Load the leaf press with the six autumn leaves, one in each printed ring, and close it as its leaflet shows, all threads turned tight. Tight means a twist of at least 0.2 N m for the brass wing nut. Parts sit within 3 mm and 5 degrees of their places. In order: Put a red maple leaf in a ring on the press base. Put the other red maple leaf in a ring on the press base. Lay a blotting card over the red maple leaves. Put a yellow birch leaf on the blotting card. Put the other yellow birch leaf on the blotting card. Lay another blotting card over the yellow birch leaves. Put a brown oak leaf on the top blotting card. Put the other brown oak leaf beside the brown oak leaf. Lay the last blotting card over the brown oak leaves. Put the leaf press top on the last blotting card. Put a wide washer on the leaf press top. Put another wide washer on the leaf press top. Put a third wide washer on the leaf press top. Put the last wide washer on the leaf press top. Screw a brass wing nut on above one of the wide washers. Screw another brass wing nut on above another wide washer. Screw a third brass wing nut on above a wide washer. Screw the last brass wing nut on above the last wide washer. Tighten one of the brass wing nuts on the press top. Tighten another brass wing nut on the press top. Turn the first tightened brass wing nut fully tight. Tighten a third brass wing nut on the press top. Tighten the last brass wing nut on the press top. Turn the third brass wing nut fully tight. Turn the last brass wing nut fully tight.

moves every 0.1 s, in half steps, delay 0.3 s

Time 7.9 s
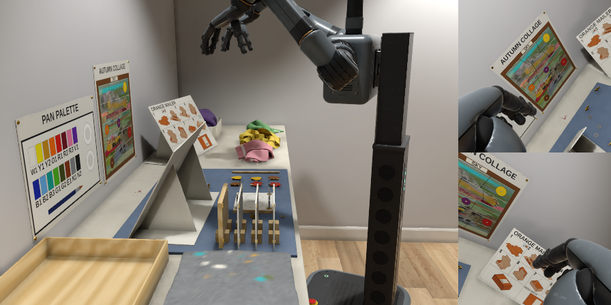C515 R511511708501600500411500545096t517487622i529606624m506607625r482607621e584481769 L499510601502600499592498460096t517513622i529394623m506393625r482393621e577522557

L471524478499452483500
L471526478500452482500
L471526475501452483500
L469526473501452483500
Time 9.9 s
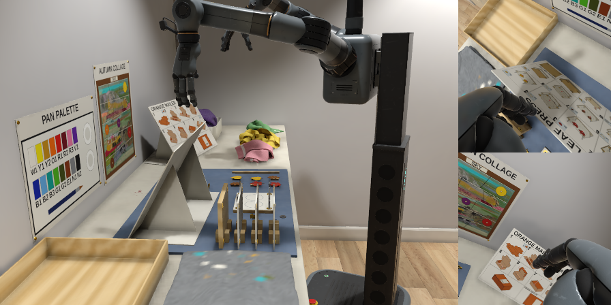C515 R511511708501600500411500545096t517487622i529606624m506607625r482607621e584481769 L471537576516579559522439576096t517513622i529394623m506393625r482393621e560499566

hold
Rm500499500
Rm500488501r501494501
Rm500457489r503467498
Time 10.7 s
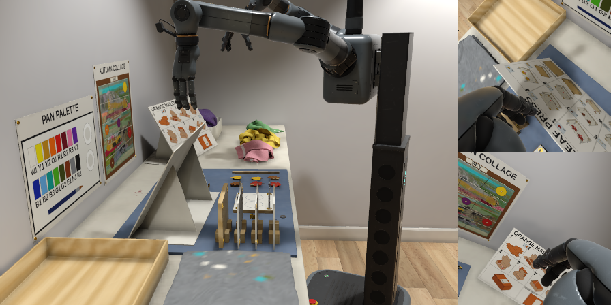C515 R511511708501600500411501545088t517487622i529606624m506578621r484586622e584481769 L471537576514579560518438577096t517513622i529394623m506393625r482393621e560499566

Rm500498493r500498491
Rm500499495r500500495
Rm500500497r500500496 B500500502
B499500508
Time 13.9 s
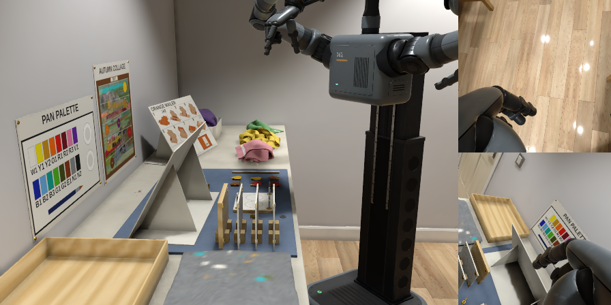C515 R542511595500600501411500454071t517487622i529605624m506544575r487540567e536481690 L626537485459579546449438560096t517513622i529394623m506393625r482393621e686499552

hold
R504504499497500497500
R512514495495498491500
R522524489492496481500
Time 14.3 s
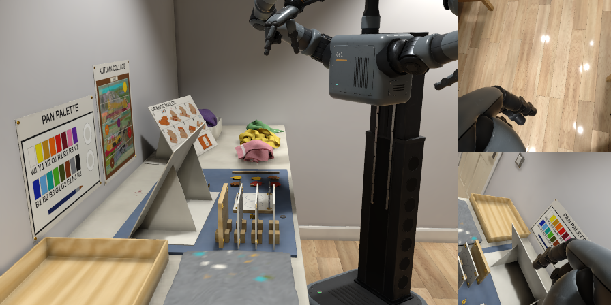C515 R542511595500600501411501454071t517487622i529605624m506544575r487540567e536481690 L626537485459579546449438560096t517513622i529394623m506393625r482393621e686499552

R534532484488496471500e487524506
R545540482483496462500e483532511
R557542480480498452500e480542514
R570538480476500441500e477554517
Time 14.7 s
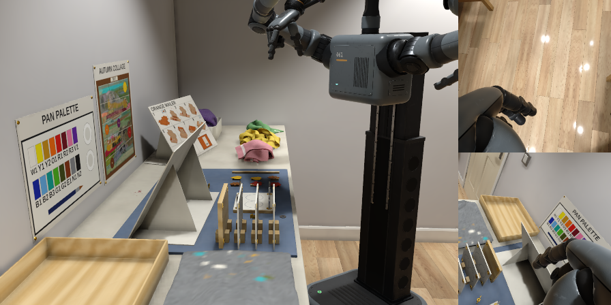C515 R548515593514599495413509452071t517487622i529605624m506544575r487540567e534485690 L626537485459579546449438560096t517513622i529394623m506393625r482393621e686499552

R579530482474504430500e477562519
R584516484474510417500e478568524
R583498487473516407500e479578531
R573476490475522397500e483586533
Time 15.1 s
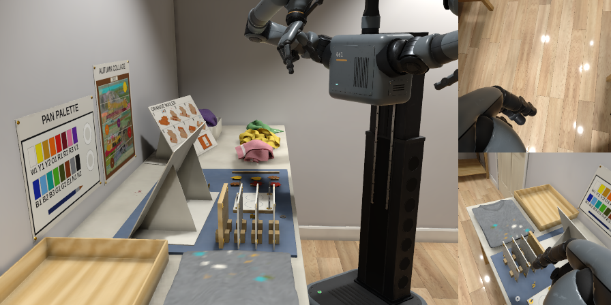C515 R564523588552583480422536448071t517487622i529605624m506544575r487540567e530495693 L626537485459579546449438560096t517513622i529394623m506393625r482393621e686499552

R556458494482528387500e486592539
R527442495487534377500e494596545
R490434498492540367500e500598550
R450438500500546361500e508602556
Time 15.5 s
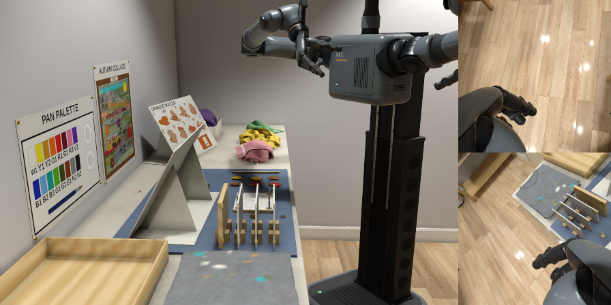C515 R581517585588523458456575450071t517487622i529605624m506544575r487540567e526512700 L626537485459579546449438560096t517513622i529394623m506393625r482393621e686499552

R412456504506548356500e518602558
R377486510510550352500e528600563
R351528519518552348500e536596564
R342574530522552347500e544594567
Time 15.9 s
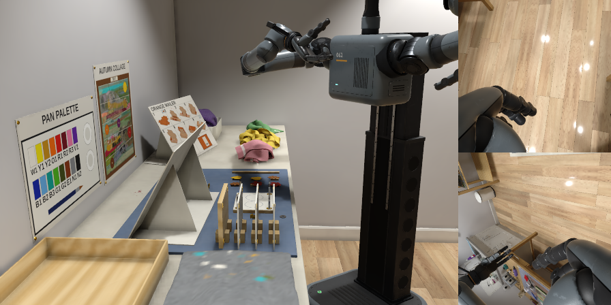C515 R571501583551447432526584453071t517487622i529605624m506544575r487540567e527532711 L626537485459579546449438560096t517513622i529394623m506393625r482393621e686499552

R346624542526552349500
R366670556532552349500
R399696573533552354500
R429690589528552366500e570562564
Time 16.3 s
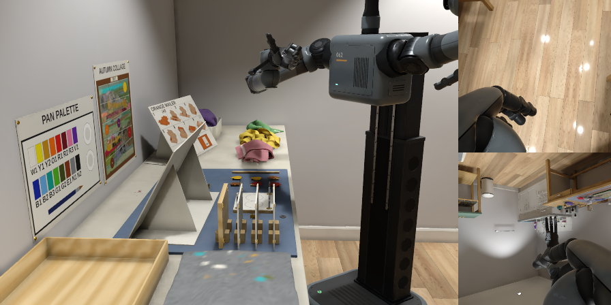C515 R539511587468449420573540445071t517487622i529605624m506544575r487540567e533546722 L626537485459579546449438560096t517513622i529394623m506393625r482393621e686499552

R455670599523550383500e575556557
R477654606523548394500e574544555
R497638608523544407500e570532554
R513626607523540420500e567524551
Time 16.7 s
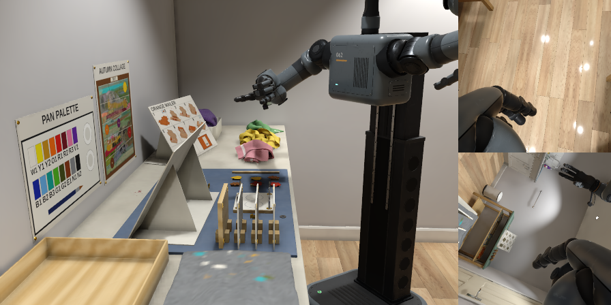C515 R517558607426535443553477418071t517487622i529605624m506544575r487540567e550563740 L626537485459579546449438560096t517513622i529394623m506393625r482393621e686499552

R527612603523538428500e563516546
R541596597524534435500e559510542
R547582589522530442500e554506538
R548568580520526449500e549502532
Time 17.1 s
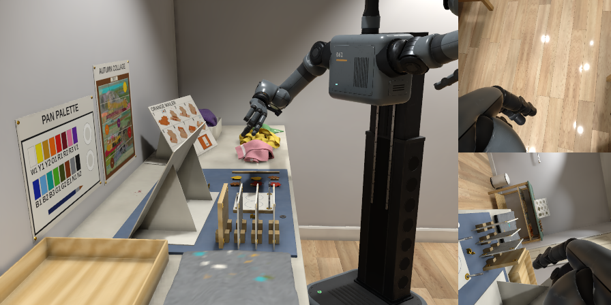C515 R518584628447579468514471405071t517487622i529605624m506544575r487540567e561568748 L626537485459579546449438560096t517513622i529394623m506393625r482393621e686499552

R547554570518522456500e542500527
R545542559516518463500e534496521
R537532547514514470500e526496518
R529522533512510480500e518498511
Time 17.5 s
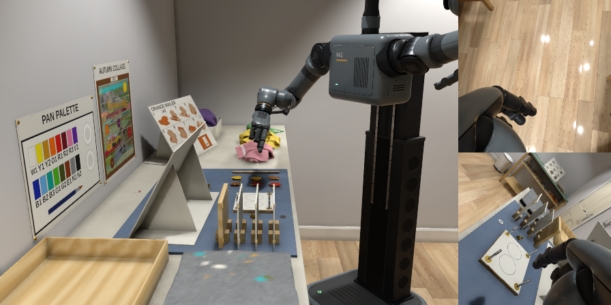C515 R529601647479597489485486402071t517487622i529605624m506544575r487540567e573569757 L626537485459579546449438560096t517513622i529394623m506393625r482393621e686499552

R518514521508506488500e511498507
R509506511503502492500e505498503
Re501500502
R501500502
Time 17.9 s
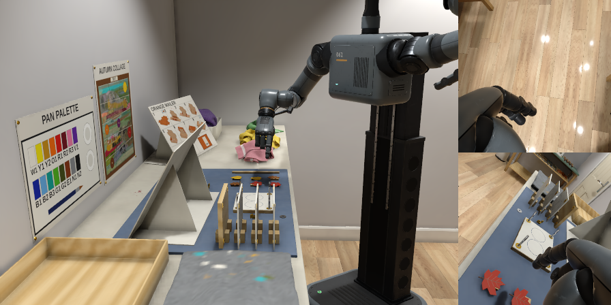C515 R538608656499600499474499404071t517487622i529605624m506544575r487540567e580568761 L626537485459579546449438560096t517513622i529394623m506393625r482393621e686499552

hold
hold
hold
L502502499498502501500
L506508498497508503500
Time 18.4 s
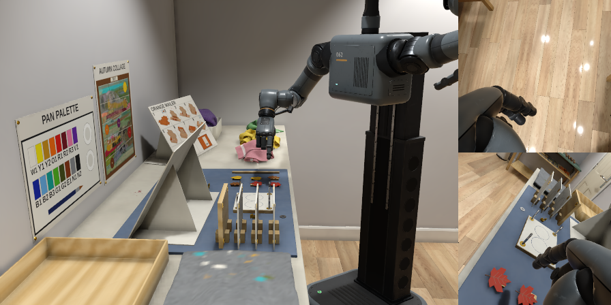C515 R538608657500600500474500404071t517487622i529605624m506544575r487540567e580568762 L626537485459579546449438560096t517513622i529394623m506393625r482393621e686499552

L510514494498512504500
L512520492497518505500e510522499
L512530492494524508500e517538499
L509540492492530509500e517544499
L502550493492536509500e513546500
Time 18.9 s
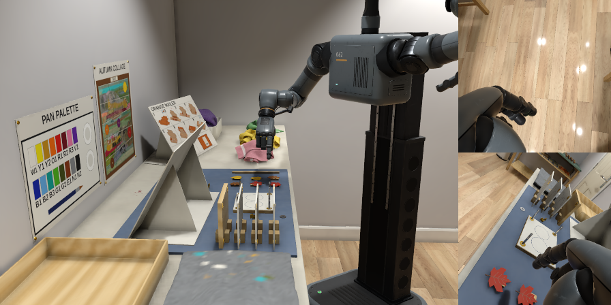C515 R538608657500600500474500403071t517487622i529605624m506544575r487540567e580568762 L627539485461579548454438564096t517513622i529394623m506393625r482393621e688502552

L492560497491542511500e509554498
L476568502490548513500e502566493
Re503494500 L457576508489556515500e494574492
L435580516486562515500e482574492
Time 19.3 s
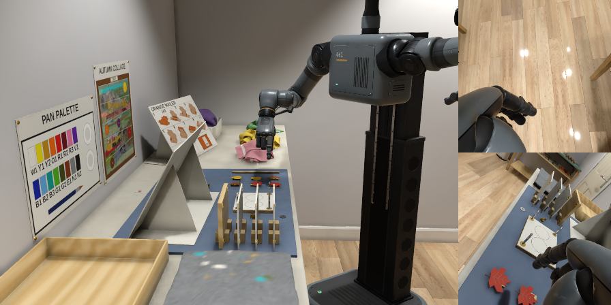C515 R538608657500600500474500403071t517487622i529605624m506544575r487540567e580569762 L629549483468579553476440576096t517513622i529394623m506393625r482393621e690512552

L414584526485566516500e471578491
L391574535482570518500e458574488
L370566545479574518500e447570490
L356554557474576519500e436566489
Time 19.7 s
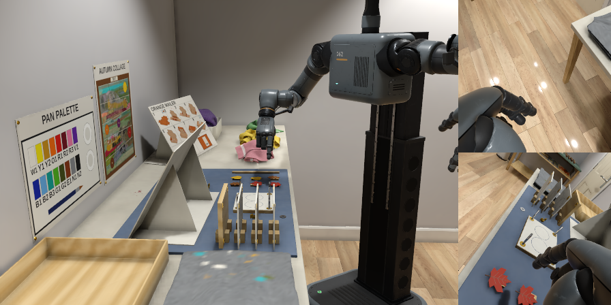C515 R538608657500600500474500403071t517487622i529605624m506544575r487540567e580568762 L621563485482581556511445583096t517513622i529394623m506393625r482393621e688523550

L346538566473578521500e427558491
L344522576470576520500e421550494
L346510581469572522500
L354496585470566520500
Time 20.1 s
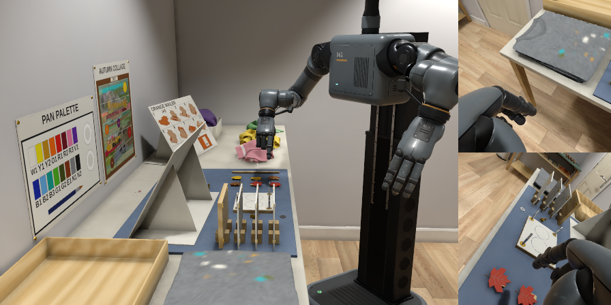C515 R538608657500600500474500404071t517487622i529605624m506544575r487540567e580568762 L591578496503589546567464565096t517513622i529394623m506393625r482393621e672541547

R500500500 L369486583470560520500
L386480579472554519500
L405480571476546515500
L426480558480536514500
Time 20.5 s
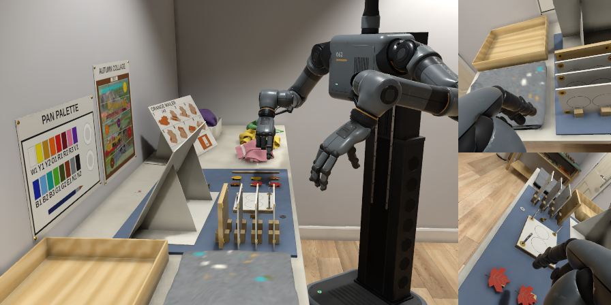C515 R538608657500600500474500404071t517487622i529605624m506544575r487540567e580568762 L562580510509596525593483532096t517513622i529394623m506393625r482393621e659547546

L448484544485526510500
L471490527492516506500
hold
L498500501
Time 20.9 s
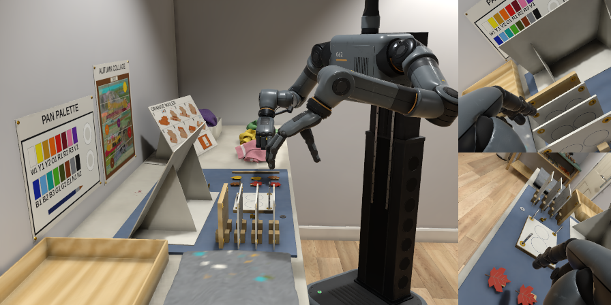C515 R538608657500600500474500404071t517487622i529605624m506544575r487540567e580568761 L539575526502600503600498496096t517513622i529394623m506393625r482393621e645549547

hold
hold
R481504490t500502500i500496501 L492520509t500499500i500501500m500502500r500502500
R461512478t500507502i499488502 L486544517t500493502i499507501m500507500r501507500
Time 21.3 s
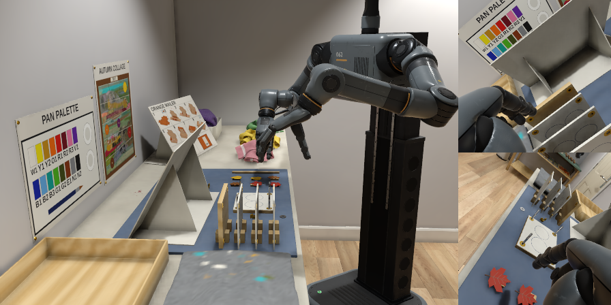C515 R538608657500600500474500403071t517487622i529605624m506544575r487540567e580568761 L536574528500600500600500491096t517513622i529394623m506393625r482393621e644549547

R447534469t500512502i499484499 L481568521t500489502i499511501m500512500r501512500
R440554467t500514501i499486496 L483580520t500486501i499514501m500512500r501512500
R444564469i499489490 L487572516t500487500i499513500m500512500r501512500
R451566473t500506500i500495493 L493554511498500501500t500490500i499512500m500512500r501512500
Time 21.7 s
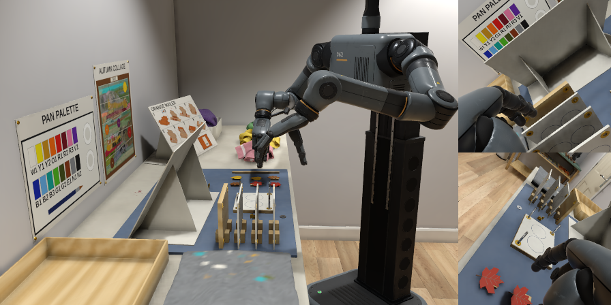C515 R531611653500600500474500403060t517493623i528593625m506544575r487540567e575570756 L534583531500600501600500491090t517507623i528401625m506400625r483400621e643552549

R465558480i500496493 L498528504t500489500i499511500m500512500r501512500
R478544487t500500496i500497495 Lt500487500i499512500m500512500r501512500
R489524493t500505492 Lt500489500i499512500m500512500r501512500
Rt500506491i500499498 Lt500490500i499512500m500512500r501512500
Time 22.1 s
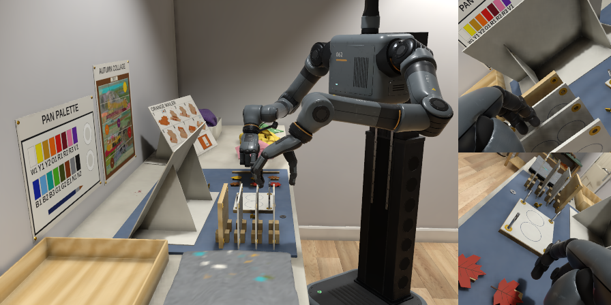C515 R521625647501600500474500403043t517504624i527582616m506544575r487540567e570574748 L532595533500600500600500491060t517492624i527417625m506415625r484415621e642557551

Lt500491500i499505500m500512500r501511500
Rt500503493 Lt500491500i499506500m500505500r500505500
Rt500502500i500498500 Lt500497500m500504500r500504500
Rt500505501i500494499m500500498r500500498 Lt500496500
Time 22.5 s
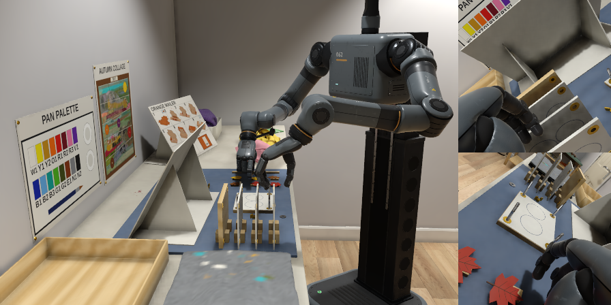C515 R520628646500600500474500403036t517509616i527580612m506544575r487540567e569575746 L532594533500600500600500491035t517481624i526430625m506428625r485428621e642557551

Rt500501499i500499500m500500499r500500499 Lt500495498i500503499m500503499
Rt500504498i500498500m500500499 Lt500498500i500500499m500501500
Rt500507497i500496499m500500497r500500497 Li500499500
Ri500494498 Li500499501
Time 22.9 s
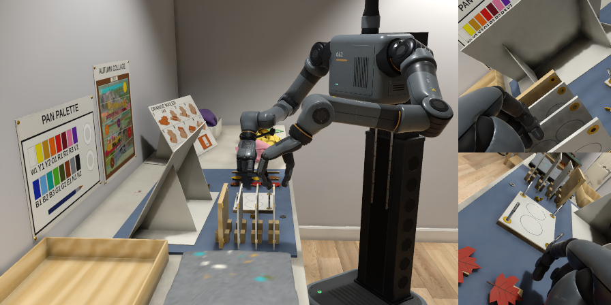C515 R520628646500600500474500403030t517513614i527576611m506544574r487540566e569575746 L532594533500600500600500491023t517473624i525434625m506434625r486434621e642557551

Rt500497498i501504500m500500502r500500501
Rr500500503
Rm500500503
hold
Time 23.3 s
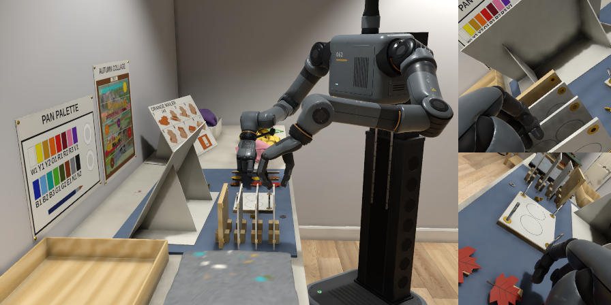C515 R520628646500600500474500403024t517518611i526573610m506544572r487540564e569575746 L532594533500600500600500491023t517473624i525434625m506434625r486434621e642557551

hold
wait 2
R489514499500502500500
R478528495
R479534494
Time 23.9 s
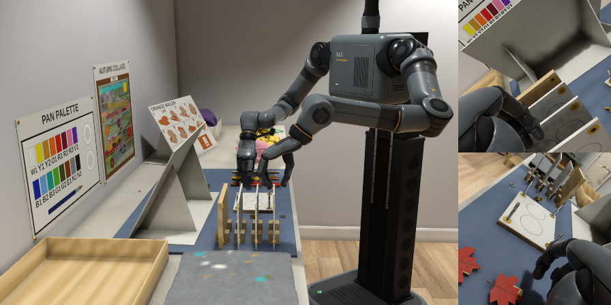C515 R520628646500600500474500403032t517513610i527579611m506544575r487540566e569575746 L532594533500600500600500491022t517473624i525434625m506434625r486434621e642557551

R486530496
R494526500 L501500502
R500520500
hold
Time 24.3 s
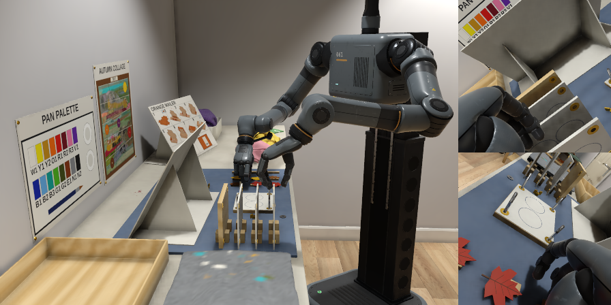C515 R516633645501600500473500404033t517513610i527579611m506544575r487540567e568576744 L532594533500600500600500491022t517473624i525434625m506434625r486434621e642557551

hold
R500506500
hold
R503504500
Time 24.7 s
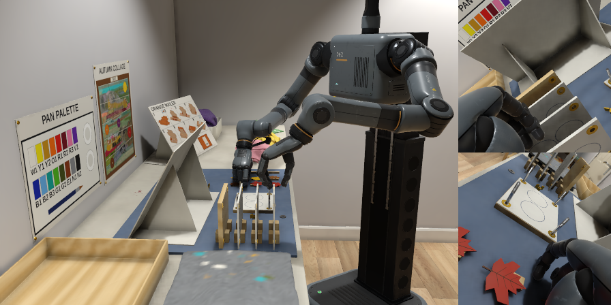C515 R516636645500600500473500404033t517513610i527579611m506544575r487540567e568576743 L532594533500600500600500491022t517473624i525434625m506434625r486434621e642557551

R507490499i500501501
R515476495
R531478490
R545490488
R536506490i500499500
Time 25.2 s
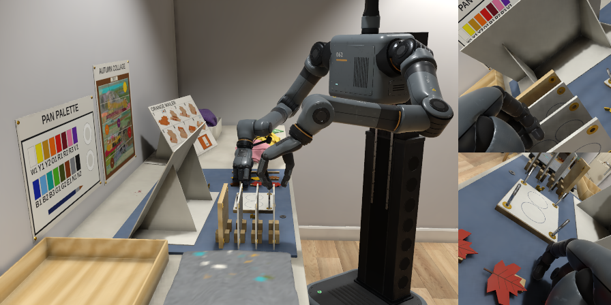C515 R517634645500600500473500404033t517512610i527580612m506544575r487540567e569576743 L532595533500600500600500491022t517473624i525434625m506434625r486434621e642557551

R517518496
R504514499
R500506500
hold
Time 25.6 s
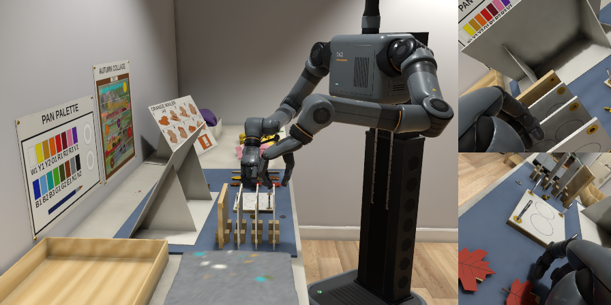C515 R524635643500600500473500404033t517512610i527580612m506544575r487540567e572578744 L532594533500600500600500491022t517473624i525434625m506434625r486434621e642557551

hold
hold
hold
Rt500503497i500498497
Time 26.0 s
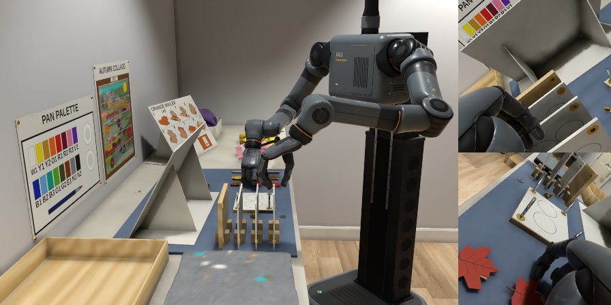C515 R524635643500600500473500404033t517512610i527580612m506544575r487540567e573578743 L532594533500600500600500491022t517473624i525434625m506434625r486434621e642557551

Rt500505497i500496497
Rt500505498i500496498
Rt500505500i500496500
Rt500502500i500495500
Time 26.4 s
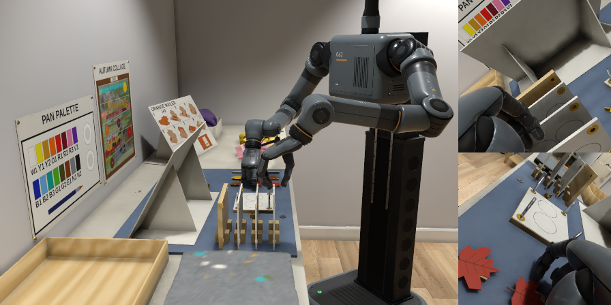C515 R524635643500600500473500404029t517515608i527577609m506544575r487540567e573578743 L532594533500600500600500491022t517473624i525434625m506434625r486434621e642557551

Rt500501500i500499500m500500499
Rm500500498r500500499
Rr500500498
hold
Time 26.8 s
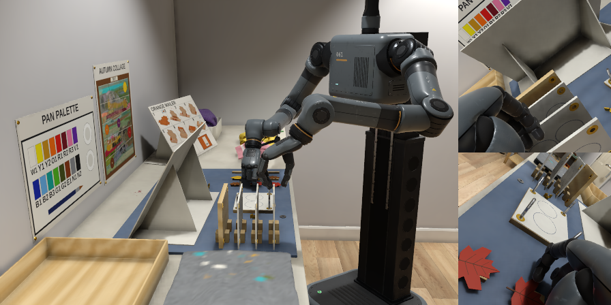C515 R524635643500600500473500404026t517517608i526575609m506544575r487540567e572578744 L532594533500600500600500491022t517473624i525434625m506434625r486434621e642557551

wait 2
R500500500
hold
Rm500500499
R500498500
hold
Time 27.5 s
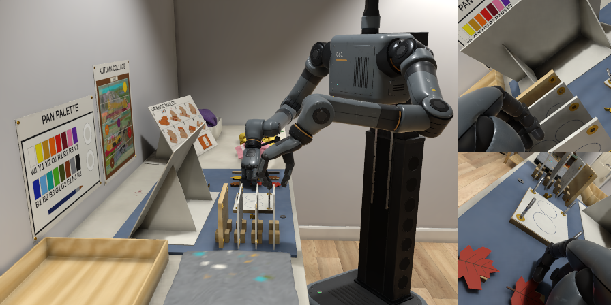C515 R524635643500600500473500404026t517517608i527575609m506544573r487540565e572578744 L532594533500600500600500491022t517473624i525434625m506434625r486434621e642557551

hold
R500498500t500501500i500499500
hold
R500498500
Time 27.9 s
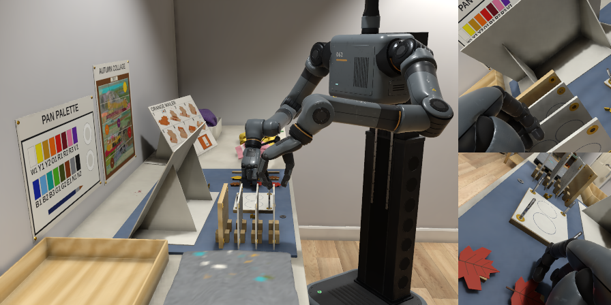C515 R524635643500600500473500404025t517518608i527575609m506544572r487540565e572578744 L532594533500600500600500491022t517473624i525434625m506434625r486434621e642557551

R500496500
R500486500t500502500
R500476497
R497462479
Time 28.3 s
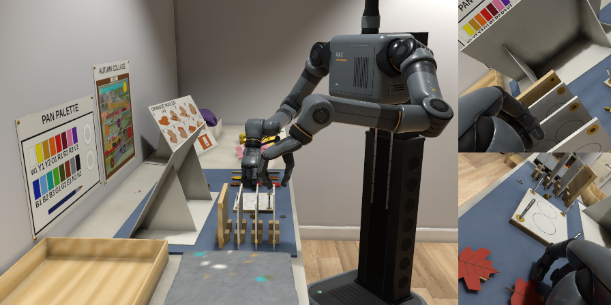C515 R524634643500600500473500404025t517518608i527575609m506544572r487540565e572578744 L532594533500600500600500491022t517473624i525434625m506434625r486434621e642557551

R495452457
R491452428
R489462407
R487474395501502502500
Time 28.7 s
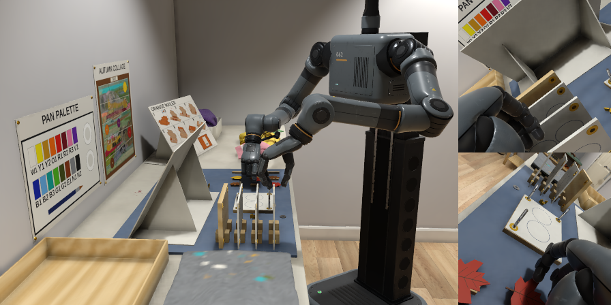C515 R524628640500600500473500404025t517518608i527575609m506544572r487540565e571578743 L532594534500600500600500491022t517473624i525434625m506434625r486434621e642557551

R487486393
R488496394
R488504394
R488512397
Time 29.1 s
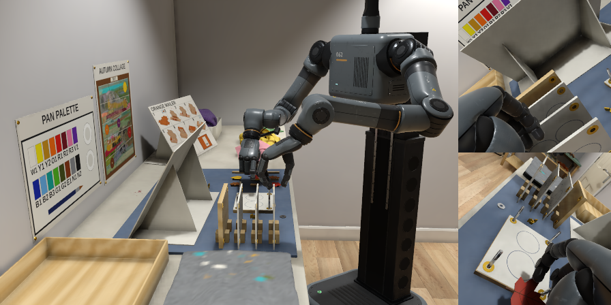C515 R521621620500600501473501404025t517518608i527575609m506544572r487540565e563579727 L532594533500600500600500491022t517473624i525434625m506434625r486434621e642557551

R488520403497500500500
R490526424
R494524447
R498514476e495490478
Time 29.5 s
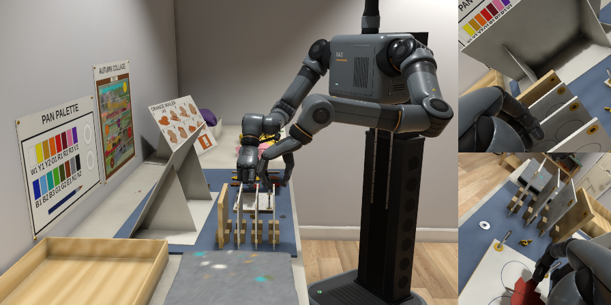C515 R519623595500600501473501404025t517518608i527575609m506544572r487540565e557577701 L532594533500600500600500491022t517473624i525434625m506434625r486434621e642557551

R500506494e493496498
hold
hold
R498520501499500498500
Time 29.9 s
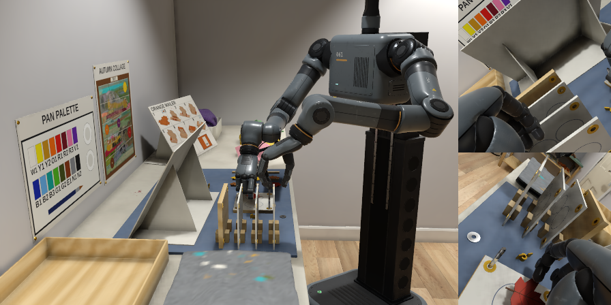C515 R518627587500600500473500404025t517518608i527575609m506544572r487540565e556574694 L532594533500600500600500491022t517473624i525434625m506434625r486434621e642557551

R498538504497502497500
R501538504
R500526503499500498500e496498501
hold
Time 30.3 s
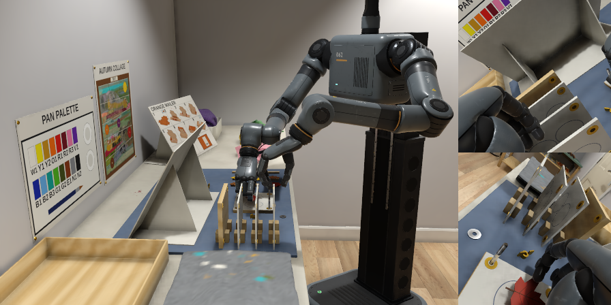C515 R518631588501600499472500404025t517518608i527575609m506544572r487540565e557575694 L532594533500600500600500491022t517473624i525434625m506434625r486434621e642557551

R498504501
hold
hold
Rt500501500
